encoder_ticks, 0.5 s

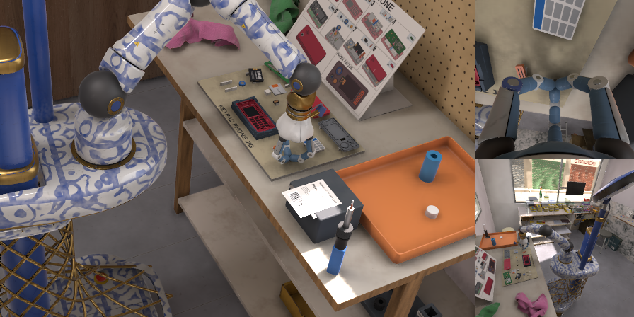R joints 158 -45 116 101 45 64 40, 485 -177 21, -1 0 -100, -13 -99 0, 2, tips 0 -9 133, 9 5 133, -7 4 133. Torso joints 547. Base. Camera -265 -1440 1351, 32 66 -68, 93 -35 10
3848,1535,3369,3202,2558,2775,2506,2,0,-9,133,9,5,133,-7,4,133,547,0,0,2048

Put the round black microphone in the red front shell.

3730,1558,3299,3245,2554,2791,2649,0,0,-6,131,6,3,130,-4,2,131,547,0,0,2048
